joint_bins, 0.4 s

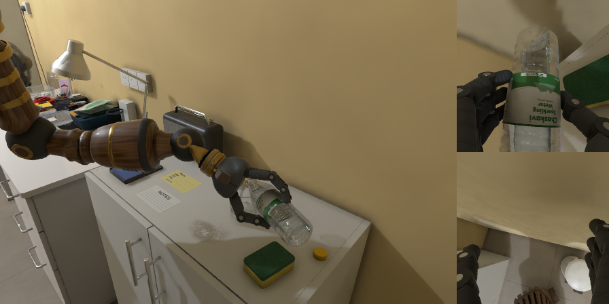R joints -10 115 142 -120 60 10, 461 -380 394, 52 -19 -83, -46 -89 -8, 126, tips 0 -75 145, 23 74 147, 0 74 147, -23 74 147. L joints -8 17 101 55 -37 -14, 583 238 127, 80 -41 -44, -56 -25 -79, 54, tips 0 37 145, 23 -32 147, 0 -35 147, -23 -31 147. Torso joints 875. Camera 483 -252 503, 1 89 -45, 100 -1 0

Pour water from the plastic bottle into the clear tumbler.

129 124 129 128 131 126 255 128 128 128 128 128 128 128 128 128 128 128 128 127 129 128 136 131 125 79 128 128 128 128 128 128 128 128 128 128 128 128 128
